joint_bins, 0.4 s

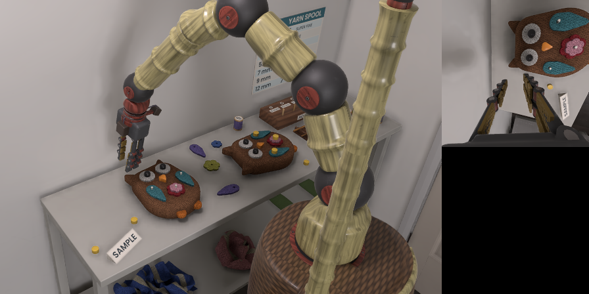R joints -2 27 24 90 0 28 -82, 686 30 142, 20 1 -98, -97 11 -20, 39. Torso joints 249. Base. Camera -203 863 1085, 45 -67 -59, -80 -59 7

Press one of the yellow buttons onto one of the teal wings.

124 142 122 112 129 146 76 75 128 128 128 128
